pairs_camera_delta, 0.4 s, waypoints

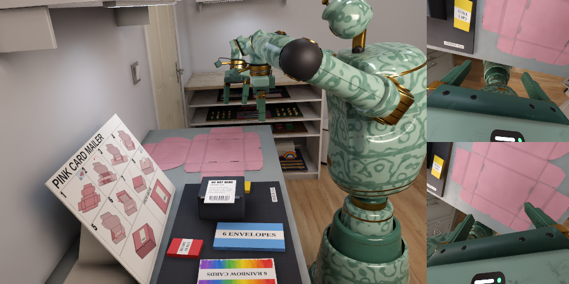R 84 -161 1346, -9 99 5, -54 -9 83, 110. L 153 -99 1110, 7 92 37, 7 -38 92, 110. Base. Camera 546, -7 -92 -37

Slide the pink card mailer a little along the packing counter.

R: position x=-3 y=+3 z=+31 rotation rx=+9.0 ry=+24.3 rz=-2.6 | L: position x=+1 y=+0 z=+0 | base forward=+0 left=+0 turn_left=+0.0
